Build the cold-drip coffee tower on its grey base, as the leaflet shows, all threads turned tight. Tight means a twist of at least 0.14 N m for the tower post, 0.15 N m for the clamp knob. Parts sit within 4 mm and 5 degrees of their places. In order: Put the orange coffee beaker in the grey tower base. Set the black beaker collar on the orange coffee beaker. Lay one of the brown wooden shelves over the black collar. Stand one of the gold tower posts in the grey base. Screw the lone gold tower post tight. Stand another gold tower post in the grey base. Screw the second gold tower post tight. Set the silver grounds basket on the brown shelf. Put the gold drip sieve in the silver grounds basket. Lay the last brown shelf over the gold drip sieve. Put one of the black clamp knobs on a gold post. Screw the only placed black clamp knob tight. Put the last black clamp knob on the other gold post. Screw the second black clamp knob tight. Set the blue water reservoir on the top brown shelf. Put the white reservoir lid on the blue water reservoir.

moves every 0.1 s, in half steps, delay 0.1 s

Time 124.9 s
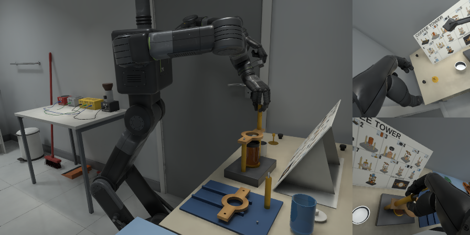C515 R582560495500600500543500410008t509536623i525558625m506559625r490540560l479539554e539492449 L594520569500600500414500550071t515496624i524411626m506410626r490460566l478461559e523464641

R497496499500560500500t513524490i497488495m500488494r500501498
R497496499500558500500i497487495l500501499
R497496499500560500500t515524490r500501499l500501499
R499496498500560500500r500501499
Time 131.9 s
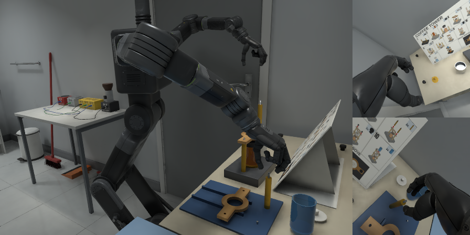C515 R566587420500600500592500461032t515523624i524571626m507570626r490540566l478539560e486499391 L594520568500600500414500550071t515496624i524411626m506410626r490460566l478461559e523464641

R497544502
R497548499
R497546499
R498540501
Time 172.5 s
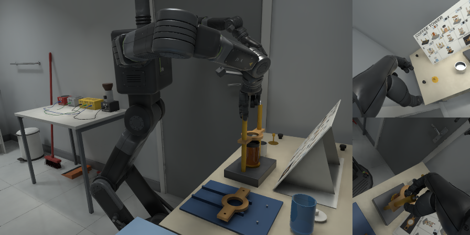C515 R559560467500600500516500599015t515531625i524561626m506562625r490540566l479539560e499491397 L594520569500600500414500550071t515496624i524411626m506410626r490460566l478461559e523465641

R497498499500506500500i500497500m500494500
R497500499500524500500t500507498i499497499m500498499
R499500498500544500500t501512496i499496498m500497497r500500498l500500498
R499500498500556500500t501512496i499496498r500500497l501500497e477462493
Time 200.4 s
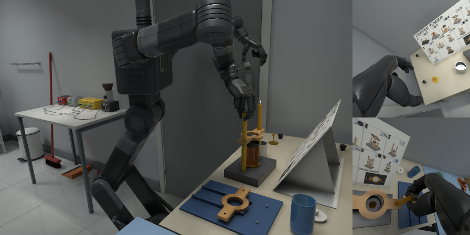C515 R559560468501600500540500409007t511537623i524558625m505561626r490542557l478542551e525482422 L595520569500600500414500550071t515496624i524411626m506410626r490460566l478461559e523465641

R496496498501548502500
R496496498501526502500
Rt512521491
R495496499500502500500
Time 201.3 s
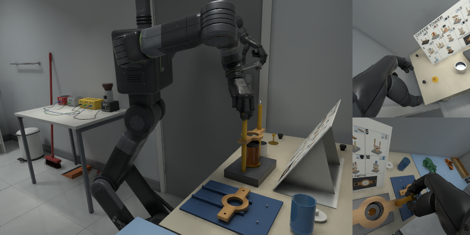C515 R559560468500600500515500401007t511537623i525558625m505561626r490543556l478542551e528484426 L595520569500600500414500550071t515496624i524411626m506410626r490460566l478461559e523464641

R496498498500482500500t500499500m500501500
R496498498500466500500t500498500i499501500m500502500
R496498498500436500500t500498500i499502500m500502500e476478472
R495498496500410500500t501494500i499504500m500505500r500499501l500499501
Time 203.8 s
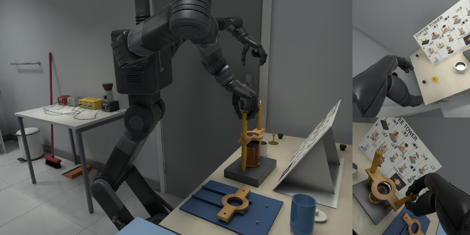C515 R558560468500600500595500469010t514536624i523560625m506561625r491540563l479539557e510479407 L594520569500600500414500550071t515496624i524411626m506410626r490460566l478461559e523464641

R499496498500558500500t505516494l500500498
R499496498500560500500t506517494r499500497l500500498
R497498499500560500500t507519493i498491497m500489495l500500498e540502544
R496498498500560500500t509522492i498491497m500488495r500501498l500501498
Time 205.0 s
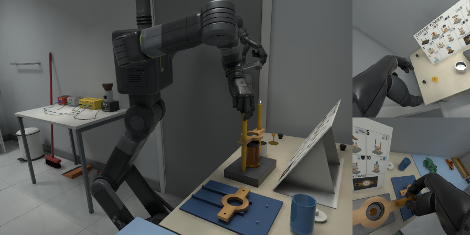C515 R560560468501600500512500401006t517538623i523555623m506563625r490543556l478542551e528483427 L595520569500600500414500550071t515496624i524411626m506410626r490460566l478461559e523464641

Rt497514494i498494498m499482491
R488498500t495515493i499492498m500487495
hold
Rt496516493
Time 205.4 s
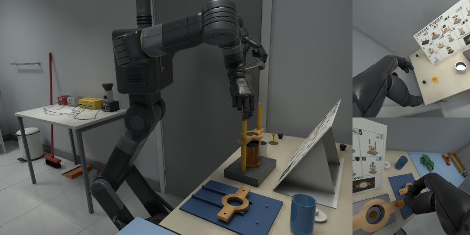C515 R560560468500600500507500400000t523543622i523554624m506561625r490543556l478542551e529483427 L595520568500600500414500550071t515496624i524411626m506410626r490460566l478461559e523464641

Rt494508496i499498498m500492496r500499502l500499501
Rt492493501i500507501m500500499r500499503l501498505
Rt491483502i501513501m500506499r500498508l501498507
Rt491481503i501513502m500507500r500498507l501499506
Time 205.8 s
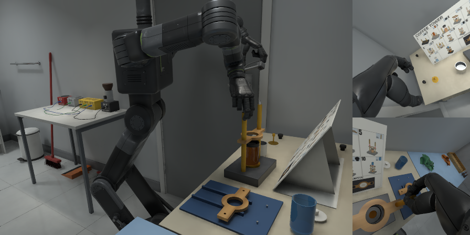C515 R560560468500600500507500400002t524543622i523556624m507562625r490542558l478540552e529483427 L595520569500600500414500550071t515496624i524411626m506410626r490460566l478461559e523464641

Rt492485501i500509500
Rt498495500i499503500r500500502l500500502
Ri499500500r500500502
R501498497t501502500m500499500
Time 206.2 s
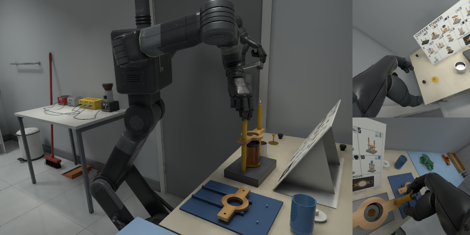C515 R558560468500600500508500400031t514523624i524569625m507569625r490540565l479539559e528483427 L594520569500600500414500550071t515496624i524411626m506410626r490460566l478461559e523464641

R499484498i500499500
R497468499e494466506
R497450499e489442509
R497442499e486440508
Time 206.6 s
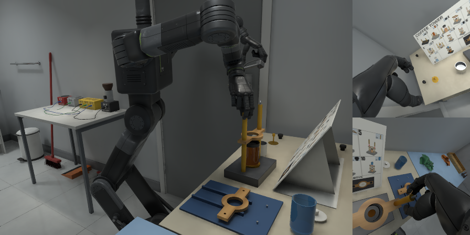C515 R559558468500600501508501400028t515525624i523569625m507568625r490540566l478539559e528481427 L595520569500600500414500550071t515496624i524411626m506410626r490460566l478461559e523464641

R497444499e486452504
R496460498e489464504
R498476497e494478506
Re498492501
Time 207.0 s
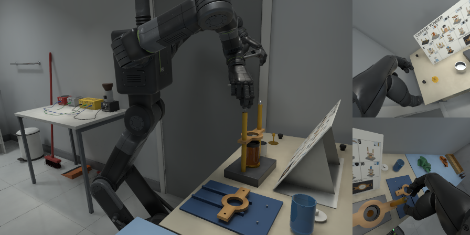C515 R559548468500600500508500400028t515525624i524568625m507568625r490540566l478539559e525471428 L594520569500600500414500550071t515496624i524411626m506410626r490460566l478461559e523465641

hold
hold
hold
R498482501499496498500t500494500i500506500m500507500
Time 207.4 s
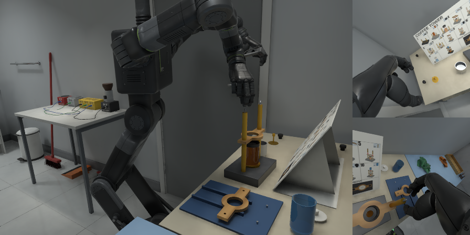C515 R559547468500600501508501400028t515525624i524568625m507568625r490540566l478539559e525470429 L594520569500600500414500550071t515496624i524411626m506410626r490460566l478461559e523464641

R502462503499490498500t500488500i500512500m500512500e488464507
R518440515500480500500t500484500i500516500m500516500e485444521
R536436530500472500500t500483500i500517500m500517500e491448531
R559454551500464500500e511474545
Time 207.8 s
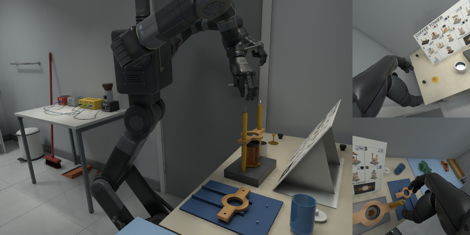C515 R561540470500600500516500401056t515512624i524583625m507583625r490540566l478539559e523464430 L594520569500600500414500550071t515496624i524411626m506410626r490460566l478461559e523464641

R574482565500460500500e528504551
R578508572500458500500e541528553
R575518574500460500500
R566522579501458497500
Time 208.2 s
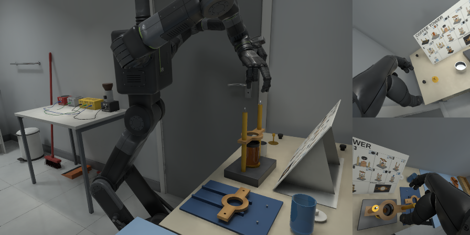C515 R575537482499600500541500409074t515503624i524591625m507591625r490540566l478539559e527463439 L594520569500600500414500550071t515496624i524411626m506410626r490460566l478461559e523465641

R556524583501458497500
R544524590501458497500
R535526591502460499500e524522563
R529540588502458499500e522530557
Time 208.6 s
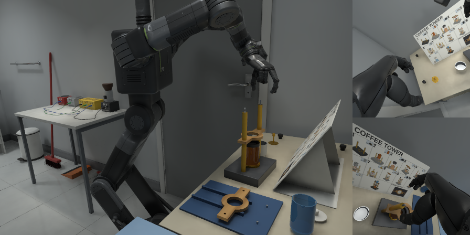C515 R585541499500600500564500423074t515503624i524591625m507591625r490540566l478539559e534469450 L594520569500600500414500550071t515496624i524411626m506410626r490460566l478461559e523464641

R525562576501458497500e526564536
R517586560501458497500e528604509
R512604544502460499500e524626493
R507614528502460499500e515622491 Le498500501
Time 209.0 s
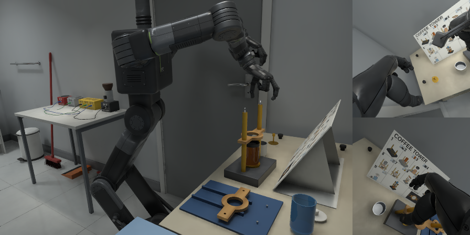C515 R590554513500600499582500443074t515503624i524591625m507591625r490540566l478539559e538480458 L594520569500600500414500550071t515496624i524411626m506410626r490460566l478461559e523464641

R503622521502464499500e507604496
R502622515501476497500e500610500
R500620512e492624507
R497616507e484632508
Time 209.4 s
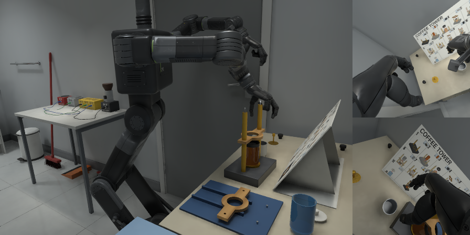C515 R592576517500600500592500461074t515503624i524591625m507591625r490540566l478539559e540500457 L594520569500600500414500550071t515496624i524411626m506410626r490460566l478461559e523464641

R497600502e477614509
R497580499e477592509
R496556498e481566507
R496528498e489536504
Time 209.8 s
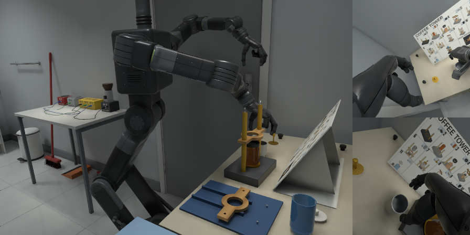C515 R592594518500600500592500461074t515503624i524591625m507591625r490540566l478539559e537522458 L594520569500600500414500550071t515496624i524411626m506410626r490460566l478461559e523464641

R496510498e495516503
Re498508504
R497498499500500500500
R499498498
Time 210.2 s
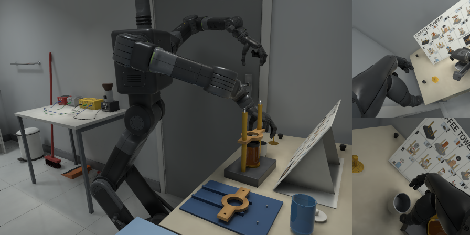C515 R592597518501600500592499461074t515503624i524591625m507591625r490540566l478539559e535527459 L594520569500600500414500550071t515496624i524411626m506410626r490460566l478461559e523464641

hold
hold
R497514499e493518504
R496530500e485538506
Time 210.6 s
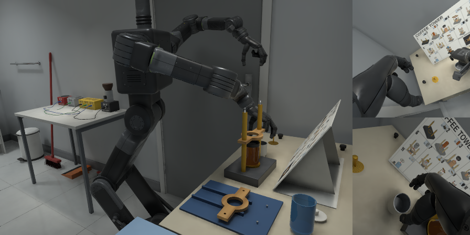C515 R592597518500600500592500461074t515503624i524591625m507591625r490540566l478539559e535527459 L594520569500600500414500550071t515496624i524411626m506410626r490460566l478461559e523464641

R495546499e478552511
R495550499e475554513
R496548498500500500500e473550514
R497538499e476544514
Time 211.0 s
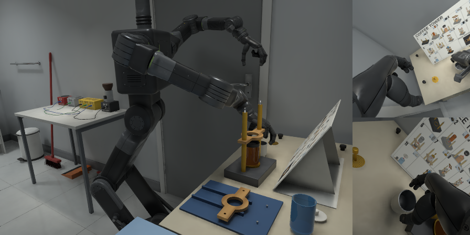C515 R591606518500600500592500461074t515503624i524591625m507591625r490540566l478539559e531535460 L594520569500600500414500550071t515496624i524411626m506410626r490460566l478461559e523464641

R499520498
hold
R499498498
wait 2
Rt500507500i500495500m500495500
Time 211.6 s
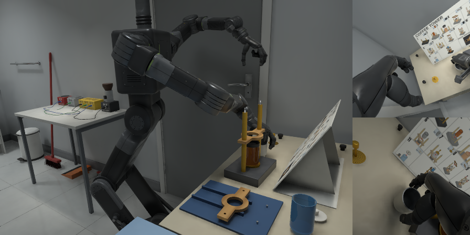C515 R591610518500600500592500461074t515503624i524591625m507591625r490540566l478539559e528541462 L594520569500600500414500550071t515496624i524411626m506410626r490460566l478461559e523464641

hold
Rt500506500i500495500m500495500
Rt500505500i500495500m500495500
Rt500505500i500495500m500495500
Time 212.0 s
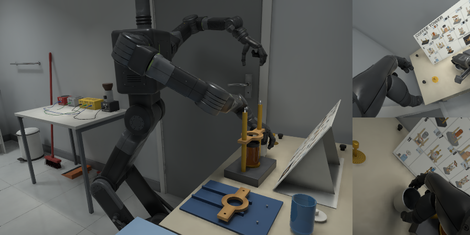C515 R591610518500600500592500461062t515509624i524586625m507586625r490540566l478539559e528541462 L594520569500600500414500550071t515496624i524411626m506410626r490460566l478461559e523464641

Rt500504500i500495500m500495500
Rt500499500i500495500m500495500
Rt500502500i500499500m500499500
Rt501509500i500498500m500498499r500500498l501500499
Rt501516499i500496500m500496499r500500497l501500497
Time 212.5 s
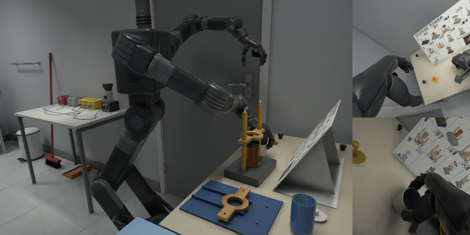C515 R591610518500600500592500461055t515510624i524581625m507581626r490540566l478539559e528541462 L594520569500600500414500550071t515496624i524411626m506410626r490460566l478461559e523464641

Rt501516499i499494500m499494499r500500497
Rt501515498i499492499m499492499r500500497l501500497
Rr500500497
Rr500500497l500500498
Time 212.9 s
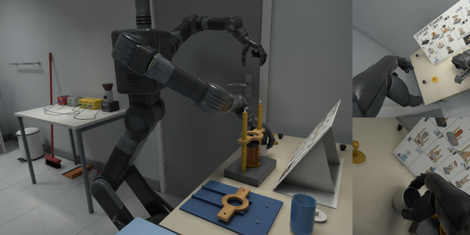C515 R591610518500600500592500461053t515514625i523582626m506582625r490540563l479539556e528541462 L594520569500600500414500550071t515496624i524411626m506410626r490460566l478461559e523464641

Rr500500497l500500498
R497496499
R497482499r500501497l500501498
R497462499
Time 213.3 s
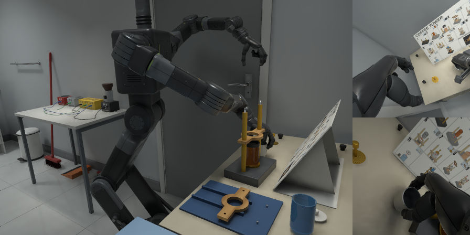C515 R591610518500600500592500461053t515514624i523581625m506581625r490540559l479539553e528541462 L594520569500600500414500550071t515496624i524411626m506410626r490460566l478461559e523464641

R499434498
R499414498t500515498r500501499l500501499
R499396498
R499388498e522450482
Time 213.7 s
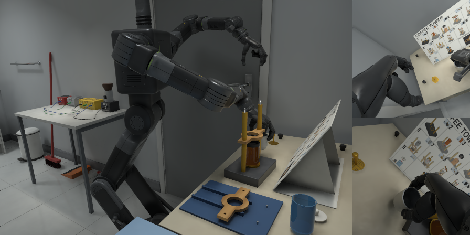C515 R591597518500600500592500461053t515514624i523581625m506581625r490541557l478541552e530537459 L594520569500600500414500550071t515496624i524411626m506410626r490460566l478461559e523464641

R496382498m501492498r500501499l500501499e523444484
R495380499e522444487
R487382498501494502500e519448484
R477384497501488502500e514448477
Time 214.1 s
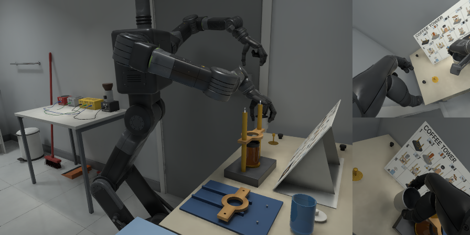C515 R591575518501600500592500461053t514514624i524581625m507581625r490542556l478542551e534528455 L594520569500600500414500550071t515496624i524411626m506410626r490460566l478461559e523464641

R459390497500482500500e509452472
R440402496500480500500e504460467
R418426495500478500500e498470462
R400448492500478500500e498458457
